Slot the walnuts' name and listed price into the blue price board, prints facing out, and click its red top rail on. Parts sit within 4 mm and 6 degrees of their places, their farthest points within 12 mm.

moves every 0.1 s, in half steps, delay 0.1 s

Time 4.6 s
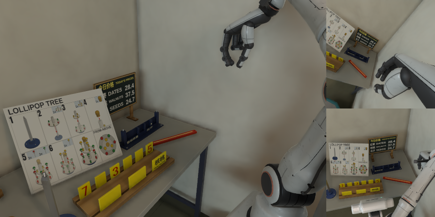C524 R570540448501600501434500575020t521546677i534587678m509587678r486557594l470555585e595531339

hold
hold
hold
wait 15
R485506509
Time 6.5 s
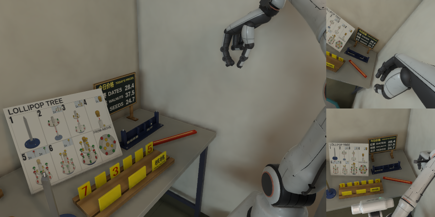C524 R570540448501600501434500575020t521546677i534587678m509587678r486557594l470555585e595531339

R467512518498498500500
R442524530498496498500
R421534539498496498500
R407544534498496498500
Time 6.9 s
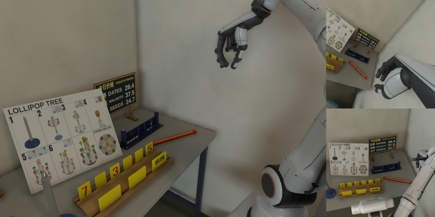C524 R564543451502600499433501575020t521546677i534587678m509587678r486557594l470555585e598530342

R406550521498496498500
R408558501498494500500
R413564488498494500500
R420566472500494500500
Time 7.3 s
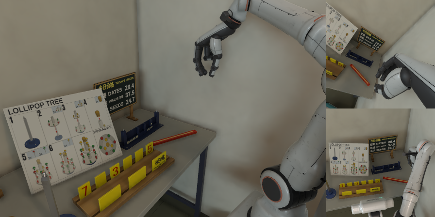C524 R544554456505600497431506572020t521546677i534587678m509587678r486557594l470555585e601529350

R427568461500496502500
R435570449500496502500
R440570442500496502500
R445570434498496502500
